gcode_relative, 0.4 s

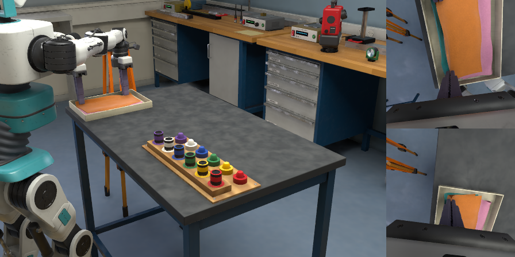R 614 -60 6, -4 -8 -100, -51 -86 9, 2. L 435 47 5, -5 -8 -100, -52 -85 9, 2. Base. Camera -960 -1214 628, 82 42 -39, 45 -89 -2

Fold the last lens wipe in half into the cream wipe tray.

T1 G91 G1 X-0.7 Y-1.9 Z4.6 A0.3 B0.0 C0.0 S0.0
T2 G91 G1 X-2.1 Y-2.4 Z4.1 A0.6 B-0.4 C0.0 S4.5
